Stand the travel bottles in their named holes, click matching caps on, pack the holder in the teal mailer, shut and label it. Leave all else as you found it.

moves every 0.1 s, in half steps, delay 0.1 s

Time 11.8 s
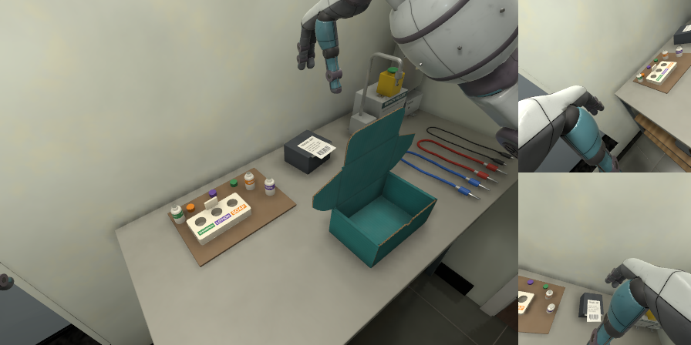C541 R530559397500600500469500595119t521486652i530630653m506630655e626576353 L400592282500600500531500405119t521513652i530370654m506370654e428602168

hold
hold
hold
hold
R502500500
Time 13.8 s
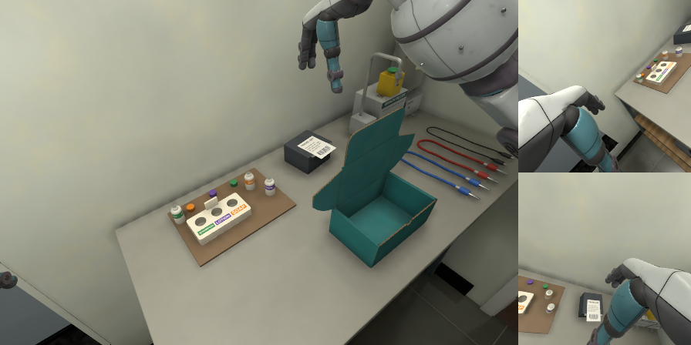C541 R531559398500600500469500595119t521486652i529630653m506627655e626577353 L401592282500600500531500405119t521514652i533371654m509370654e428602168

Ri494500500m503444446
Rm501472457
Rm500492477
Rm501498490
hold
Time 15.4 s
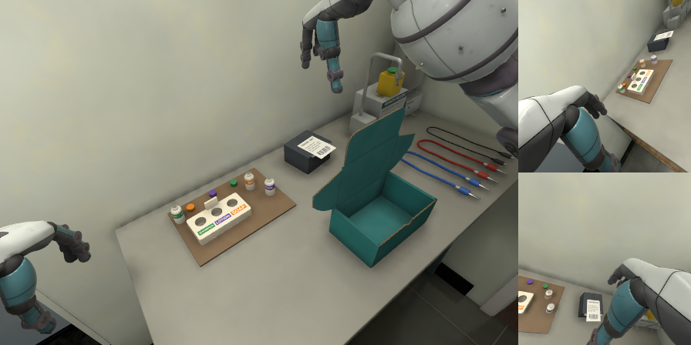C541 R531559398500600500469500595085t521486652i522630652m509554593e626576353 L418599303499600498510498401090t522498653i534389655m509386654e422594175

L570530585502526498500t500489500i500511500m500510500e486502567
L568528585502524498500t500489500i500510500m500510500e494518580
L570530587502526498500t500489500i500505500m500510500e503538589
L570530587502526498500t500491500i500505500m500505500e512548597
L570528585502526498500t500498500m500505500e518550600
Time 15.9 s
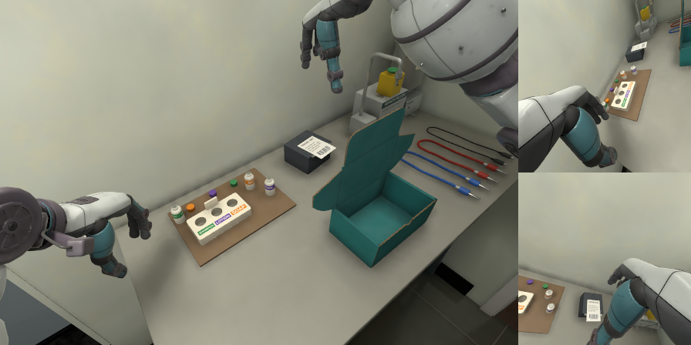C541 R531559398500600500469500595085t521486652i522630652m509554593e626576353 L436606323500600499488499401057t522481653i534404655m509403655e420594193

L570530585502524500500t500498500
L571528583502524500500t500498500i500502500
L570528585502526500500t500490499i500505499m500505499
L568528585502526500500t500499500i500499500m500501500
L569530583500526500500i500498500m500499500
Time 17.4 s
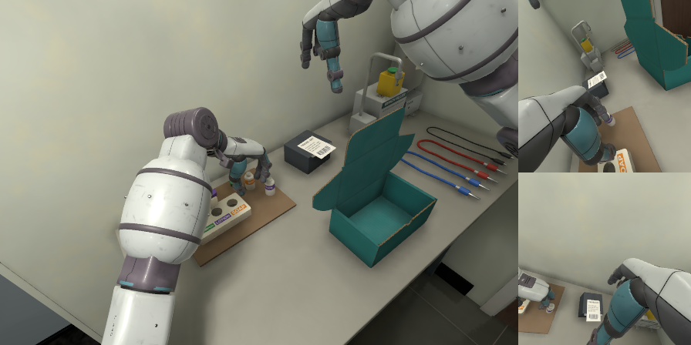C541 R531559398500600500469500595085t521486652i522630652m509554593e626576353 L489627386500600499429500429050t522477653i534407654m509407654e449612265

L550518562502518500500
L536514542502512500500
L517506521502506500500
hold
hold
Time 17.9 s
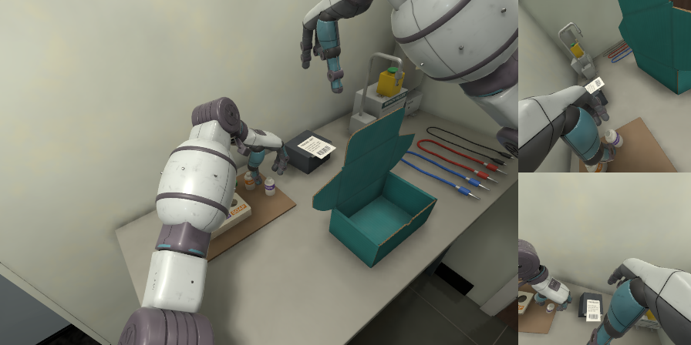C541 R531559398500600500469500595085t521486652i522630652m509554593e626576353 L499631397500600499421500438050t522477653i534407654m509407654e460609279

hold
hold
hold
hold
hold
hold
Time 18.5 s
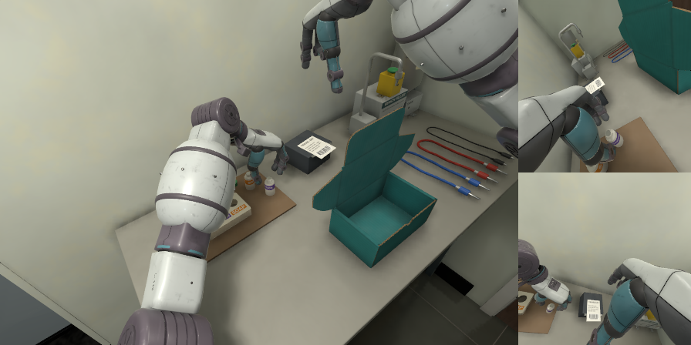C541 R531559398500600500469500595085t521486652i522630652m509554593e626576353 L499631397500600500422500438050t522477653i534407654m509407654e460609279

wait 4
L500512500
L500524500
L502534498
L502532500t500498500i500501500m500501500
L502530500t500495500i500504500m500505500
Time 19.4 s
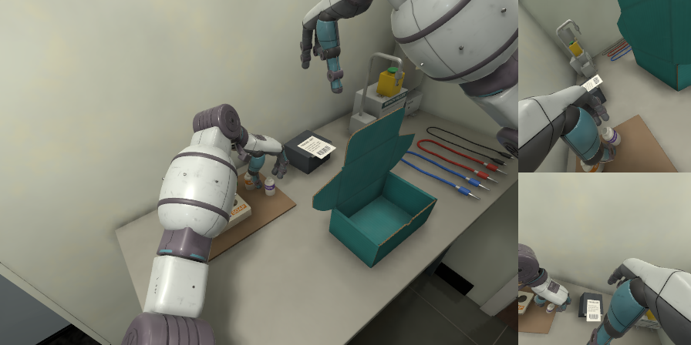C541 R531559398500600500469500595085t521486652i522630652m509554593e626577353 L499636397500600500422500438050t522477653i534407654m509407654e460611278

L500526500t500495500
L500516498t500495500i500504500m500505500
Lt500496500i500504500m500505500
Lt500496500i500504500m500505500
Lt500496500i500504500m500505500
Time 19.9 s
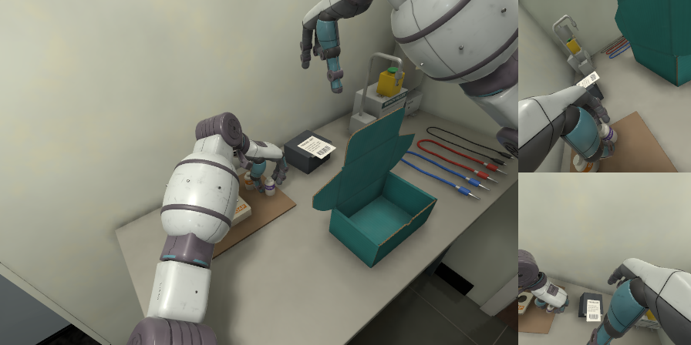C541 R531559398500600500469500595085t521486652i522630652m509554593e626576353 L499640397500600500422500438036t522470653i534413654m509414654e461613277

Lt500496500i500504500m500505500
Lt499496500i500504500m500505500
Lt499496500i500504500m500505500
Lt500496500i500504500m500505500
Lt500501500i500504500m500499500
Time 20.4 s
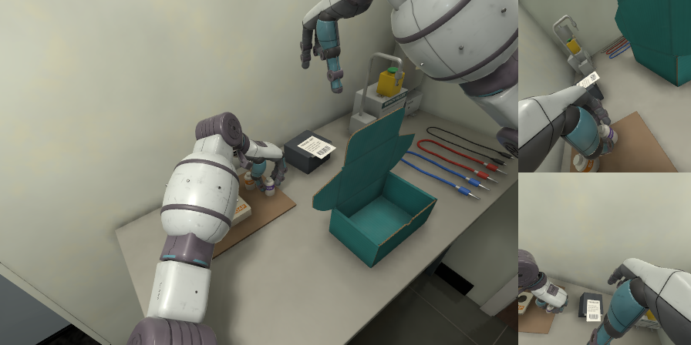C541 R531559398500600500469500595085t521486652i522630652m509554593e626576353 L499640397500600500422500438025t521465654i533419654m509421655e461613277

Li500504500
Lt500497499i500499500m500502499
L500496500t501490498i500501499m500506499
L498478500t501487497i499503499m500507498
L494456497t501487497i499506499
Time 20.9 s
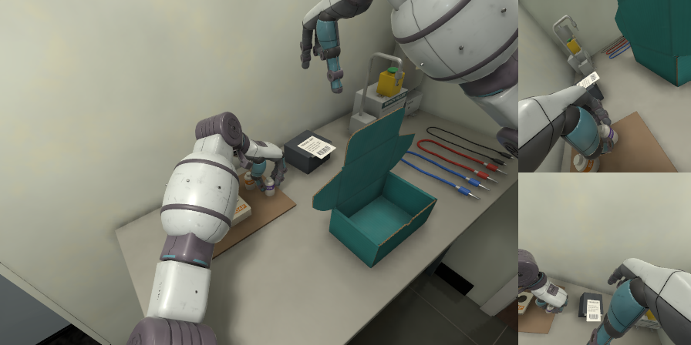C541 R531559398500600500469500595085t521486652i522630652m509554593e626577353 L499639397500600500422500438022t522464653i534421654m509422655e461613277

L476446486t501487497m500507497
L456452471i499506498
L429474457
L413492447t501486496m499507497
L403506443t501484496i499507498m499508497
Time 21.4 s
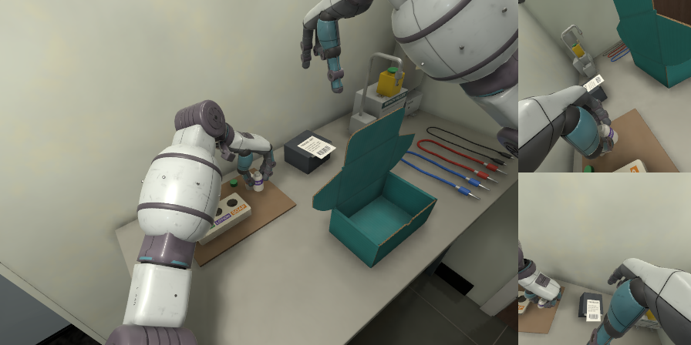C541 R531559398500600500469500595085t521486652i522630652m509554593e626576353 L489629391500600500422500438021t522464653i533422654m509422655e455609274

L403506441
L409506444t501483496m500509497
L415506447i499508498
L431504460t501483495m500509496
L452504471
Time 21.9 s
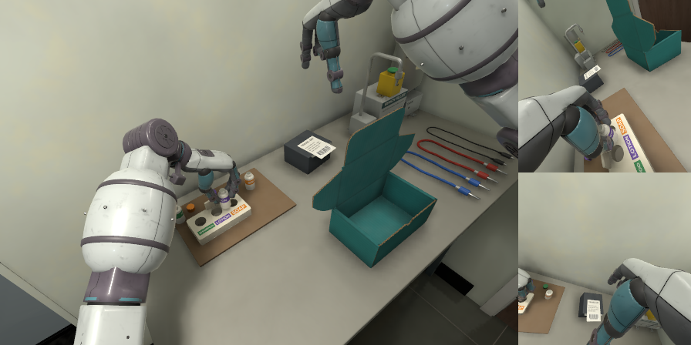C541 R531559398500600500469500595085t521486652i522630652m509554593e626577353 L466631377500600500422501438021t522463653i534421654m509422655e444610259

L476504484
hold
hold
hold
hold
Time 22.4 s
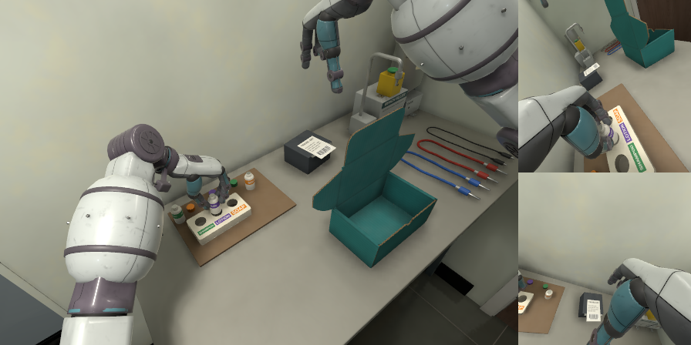C541 R531559398500600500469500595085t521486652i522630652m509554593e626576353 L461631375500600500422500438021t522463653i534422654m509422654e441609255

hold
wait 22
Lt500483495
L500504500
L500508502
L500512502
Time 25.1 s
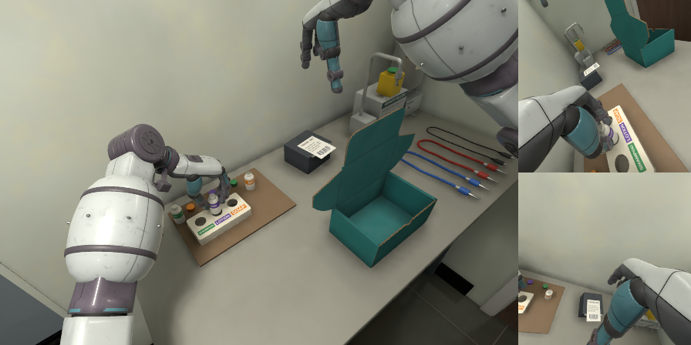C541 R531559398500600500469500595085t521486652i522630652m509554593e626576353 L461632375500600500422500438021t522463653i534422654m509422655e441609255

L500512500
L500512500
L500512500
L500512500
L500514500
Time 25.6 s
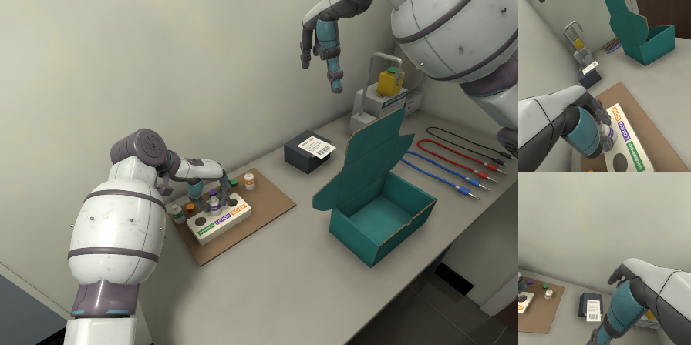C541 R531559398500600500469500595085t521486652i522630652m509554593e626576353 L461635375500600500422500438021t522463653i534422654m509422655e442610255

L500514500
L500512500
L500512500
L500512500
hold
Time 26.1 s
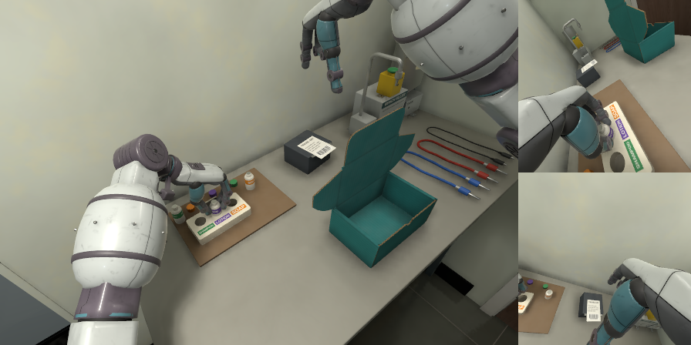C541 R531559398500600500469500595085t521486652i522630652m509554593e626576353 L461638375500600500422500438021t522463653i534422654m509422655e442612254

hold
L500500500
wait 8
Lt500485496
Lt500493498i499504499m500505498
Lt500500499i500499500m500500501
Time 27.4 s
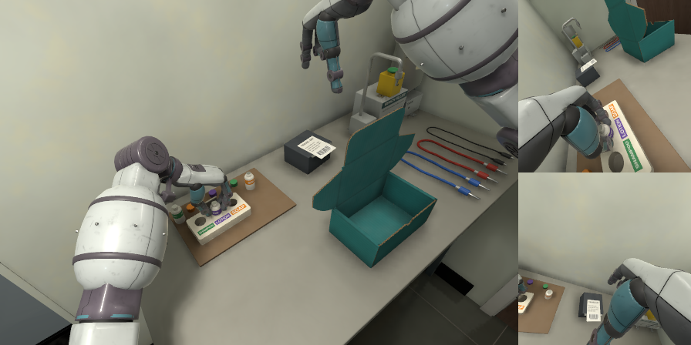C541 R531559398500600500469500595085t521486652i522630652m509554593e626576353 L461639375500600500422500438021t522463653i534422654m509422654e442612254

Lt500501500m500499500
Li500499500
Li500499500m500499499
Lt500501500i500498500m500498500
Lt500504500i500495500m500494500
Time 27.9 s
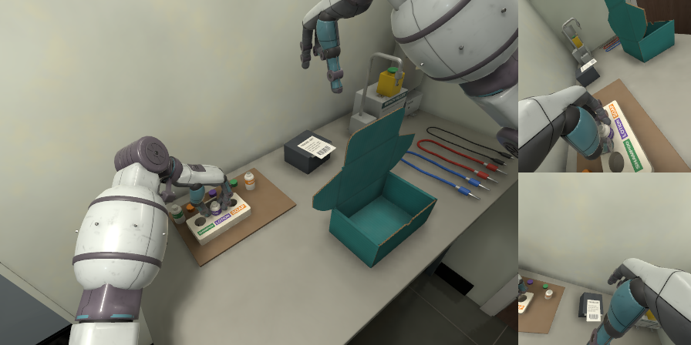C541 R531559398500600500469500595085t521486652i522630652m509554593e626576353 L461639375500600500422500438025t522466653i534420655m509420655e442612254

Lt500505500i500495500m500494500
Lt500503500
Lm500499500
L500486500
L500464500
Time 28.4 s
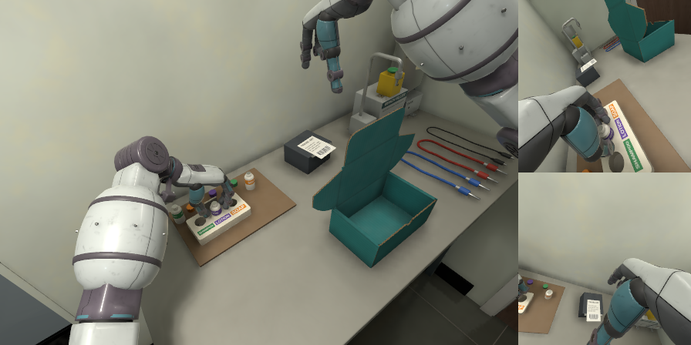C541 R531559398500600500469500595085t521486652i522630652m509554593e626576353 L461639375500600500422500438035t521470653i534414655m509414655e442612254

L503440507t500503500i500497500m500497500
L510428514500496500500t500507500i500493500m500493500e491468523
L526440532500490500500t500507500i500493500
L541466554500482500500m500496500
L556498573500476500500
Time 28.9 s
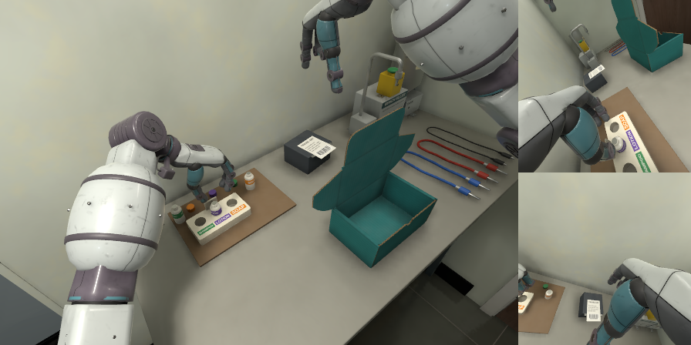C541 R531559397500600500469500595085t521486652i522630652m509554593e626576353 L464625379500600500424500434048t521476653i534408655m509408655e441607258

L563516582500472500500
L562520584502472500500
L561520582502472502500
L550518570502476502500
L541514552502482500500
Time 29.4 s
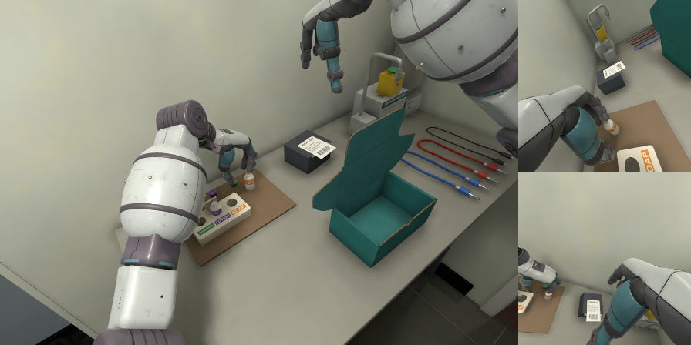C541 R531559398500600500469500595085t521486652i522630652m509554593e626576353 L479628399500600499442499419050t521477653i534407655m509407655e452607272

L524510532502488500500
hold
hold
hold
hold
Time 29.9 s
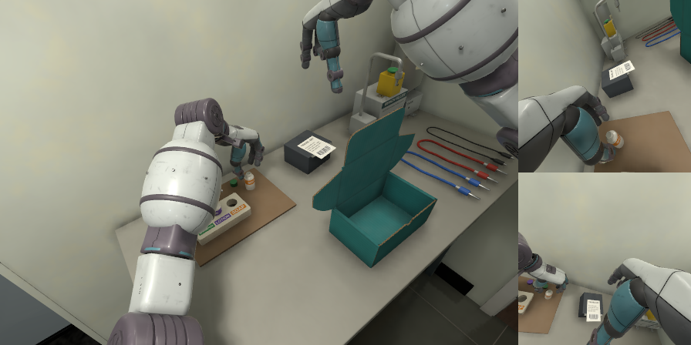C541 R531559398500600500469500595085t521486652i522630652m509554593e626576353 L484630404500600500447500415050t521477653i534407655m509407655e457608277

hold
hold
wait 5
L500502500
L500514500
L500526500
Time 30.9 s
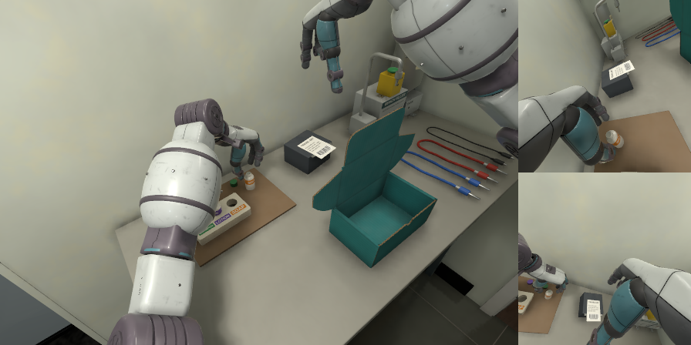C541 R531559398500600500469500595085t521486652i522630652m509554593e626577353 L484630404500600500447500415050t521477653i534407655m509407655e457608277

L500534498
L500534498t500497500i500502500m500502500
L500532500t500493500i500505500m500505500
L500528500t500494500i500505500m500505500
L500516500t500495500i500505500m500505500
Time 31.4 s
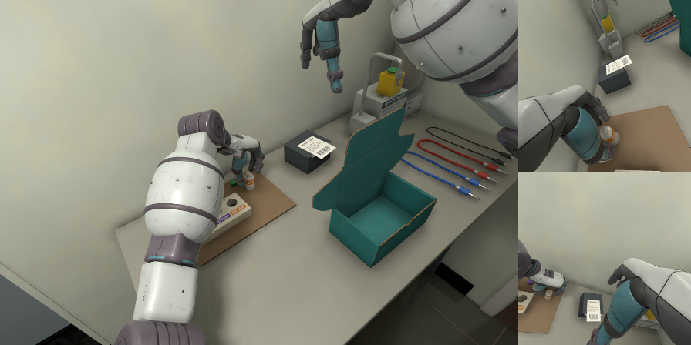C541 R531559398500600500469500595085t521486652i522630652m509554593e626577353 L484637404500600500447500415045t521474653i534409655m509409655e458611275

Lt500496500i500505500m500505500
L500500500t500496500i500505500m500505500
Lt500496500i500505500m500505500
Lt500496500i500505500m500505500
Lt500496500i500505500m500505500
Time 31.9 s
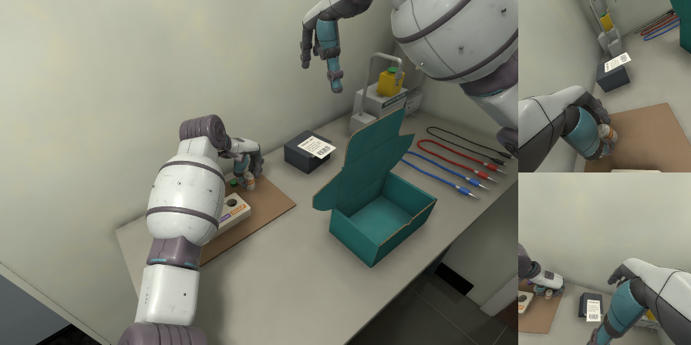C541 R531559398500600500469500595085t521486652i522630652m509554593e626576353 L484640404500600500447500415029t521467653i534417655m509417655e458612275

Lt500496500i500505500m500506500
Lt500500499i500506500m500501500
Lt500495499i500502500m500502499
Lt501488497i499503498m500505497
Lt501485497i499504498
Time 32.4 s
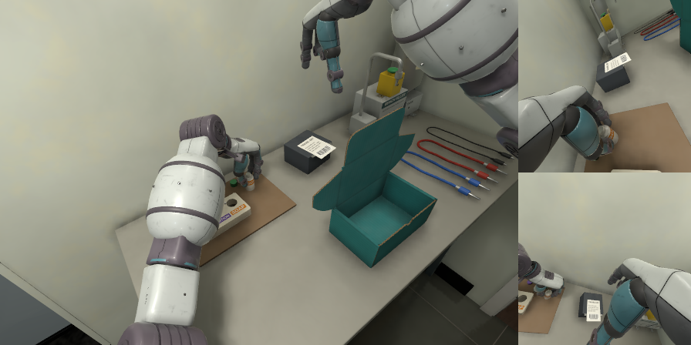C541 R531559398500600500469500595085t521486652i522630652m509554593e626577353 L484640404500600500447500415023t521466653i534423655m509421655e458612275

L500496500i499505498m500506498
L498480498i499506498
L497462493500498500500m499507498
L489456480500490500500t501487496i499507498
L481464463500484500500
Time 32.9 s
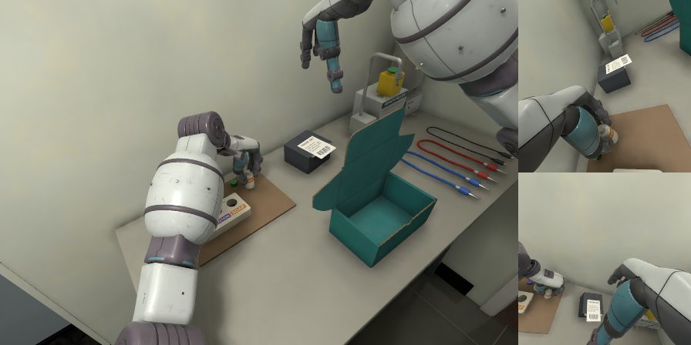C541 R531559398500600500469500595085t521486652i522630652m509554593e626576353 L483636403500600500448500415021t522463653i534422654m509422655e457611275

L470478445500476500500t501486496m500507497
L463490434500470500500t501484496i498508498m500508497
L462500430500468500500t502483495m500509496
L465502434500470500500i498509497
L473500450498476500500
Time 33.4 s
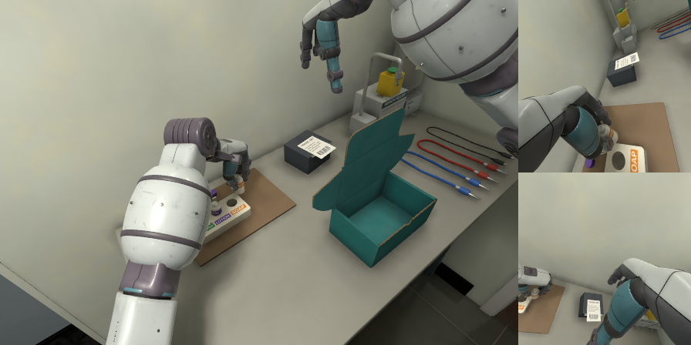C541 R531559398500600500468500595085t521486652i522630652m509554593e626577353 L476631390500600500467500406021t522463653i534422655m509422654e449614261

L481500465498484500500
L490500484498492500500
L497500495
L502500500500500500500
L500500500
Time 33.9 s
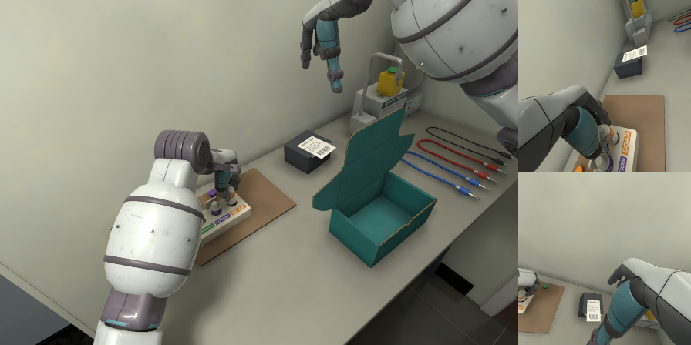C541 R531559398500600500469500595085t521486652i522630652m509554593e626577353 L471631383500600500480500402020t522463653i533422654m509422654e445616253

hold
hold
hold
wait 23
L500504500
L500508500t501482495i499508498m499508497
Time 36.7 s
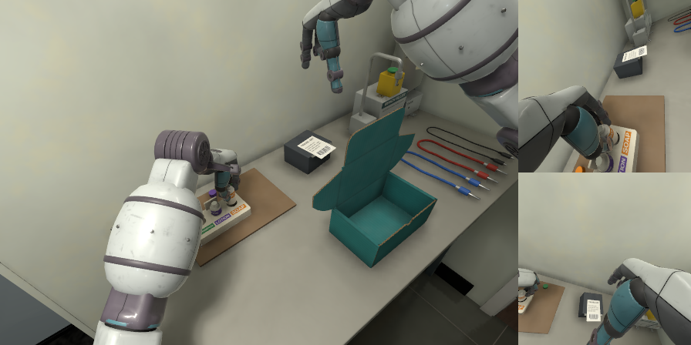C541 R531559398500600500469500595085t521486652i522630652m509554593e626577353 L471631383500600500479500402020t522463653i533422654m509422654e445616253

L500512500
L500512500
L500514500
L500514500
L500512500
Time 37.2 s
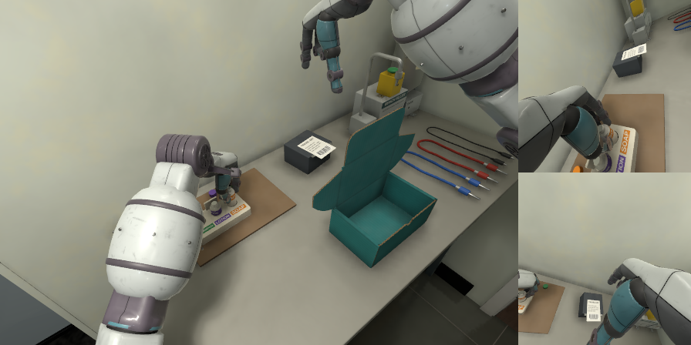C541 R531559398500600500469500595085t521486652i522630652m509554593e626577353 L471634383500600500479500402020t521463653i534422655m508422654e445617253

L500512500
L500512500
L500512500
L500512500
L500512500
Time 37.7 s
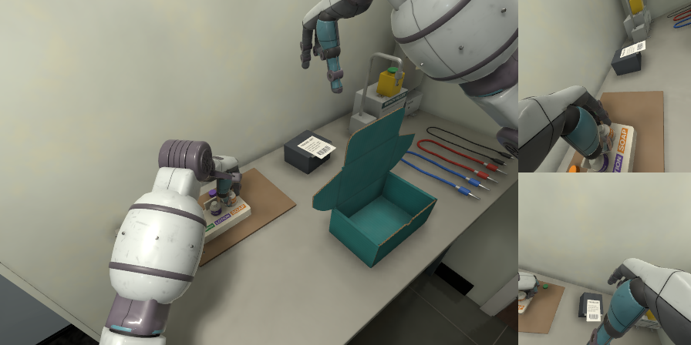C541 R531559398500600500469500595085t521486652i522630652m509554593e626577353 L471637383500600500479500402020t521463653i534422655m508422654e446619252

L500512500
hold
hold
hold
hold
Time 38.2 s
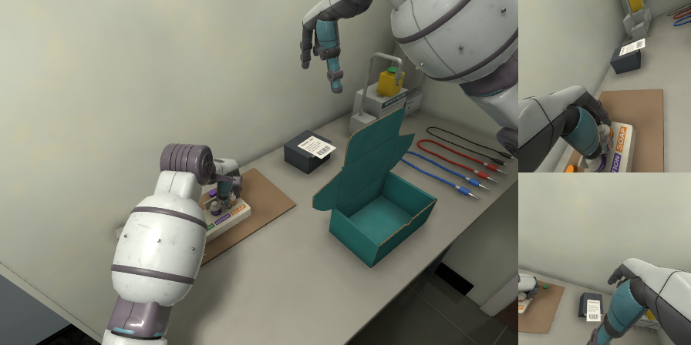C541 R531559398500600500469500595085t521486652i522630652m509554593e626577353 L471639383500600500479500402020t521463653i534422655m508422654e446619251

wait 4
Lt501486497i499507498m500507498
Lt500495499i500503499m500503499
Lt500501500i500499500m500500499
Lm500499500
Li500499500m500499500
Lt500500499i500499500m500499500
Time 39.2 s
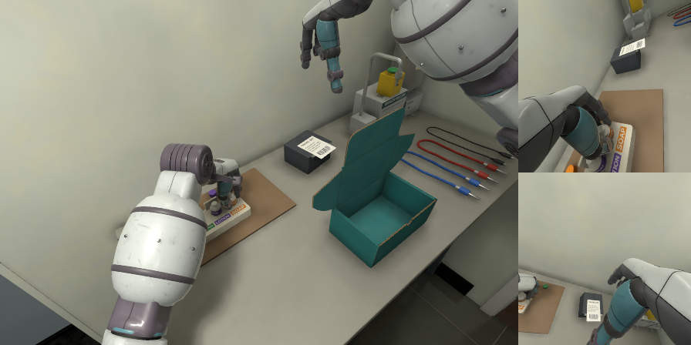C541 R531559398500600500469500595085t521486652i522630652m509554593e626577353 L471639383500600500479500402024t521465653i534421655m509421654e446619251

Lt500502500i500497500m500497500
Lt500506500i499493500m500494500
Lt500505500
Lt500502500i500497500
L500498500
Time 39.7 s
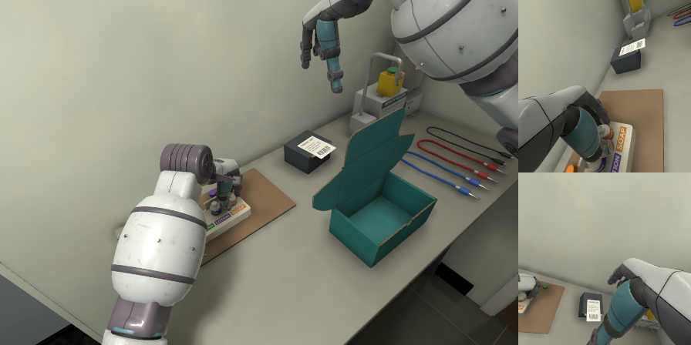C541 R531559398500600500469500595085t521486652i522630652m509554593e626577353 L471639383500600500479500402034t521470653i533414655m509415655e446619251

L500478500
L496454499500498500500t500501500i500499500m500499500
L482436497500492500500t500505500i500496500m500495500
L465438491500486500500t500508500i500493500m500493500e478470501
L438460485500476500500
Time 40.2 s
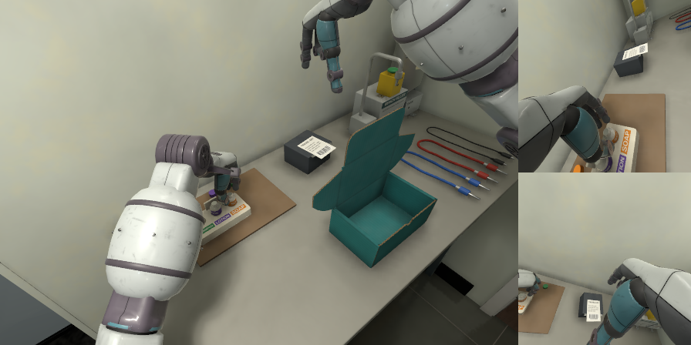C541 R531559398500600500469500595085t521486652i522630652m509554593e626576353 L470632382500600500481500402038t521471653i534412655m509412655e445617253

L416486480500468500500
L404508476500462498500
L401512475500460500500
L402514478500462500500
L408510478500464502500
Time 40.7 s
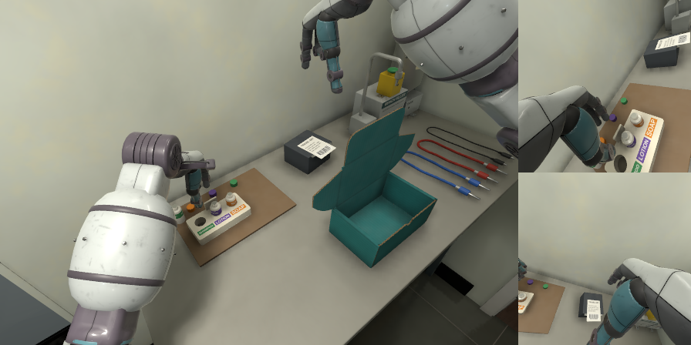C541 R531559398500600500469500595085t521486652i522630652m509554593e626577353 L450628378501600500509500400050t521477653i534407655m509407655e439614246

L426510481500470502500
L447508486500478502500
L471504494500488502500
hold
hold
